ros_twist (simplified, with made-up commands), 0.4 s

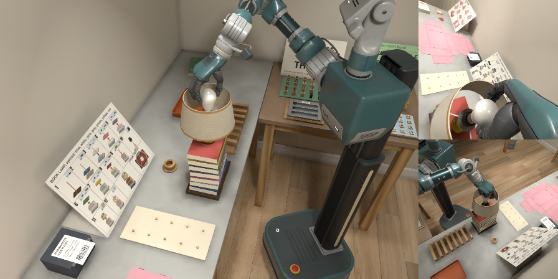R 495 -117 421, -1 1 -100, 98 18 -1, 48, tips 15 15 124, 24 78 125, 6 79 125, -10 43 56, -22 41 51. Base. Camera 690 729 1054, -16 -70 -69, -97 24 -1

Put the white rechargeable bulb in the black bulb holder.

twist: {linear: {x: 0.002, y: -0.001, z: -0.019}, angular: {x: 0.00, y: 0.00, z: 0.00}}
gripper: {position: 0.034}
thumb: {thumb_x: 0.000, thumb_y: 0.000, thumb_z: 0.000}
index: {index_x: 0.000, index_y: 0.000, index_z: 0.000}
middle: {middle_x: 0.000, middle_y: 0.000, middle_z: 0.000}
ring: {ring_x: 0.000, ring_y: 0.000, ring_z: 0.000}
little: {little_x: 0.000, little_y: 0.000, little_z: 0.000}
cmd_vel: {linear: {x: 0.000, y: 0.000}, angular: {z: 0.000}}
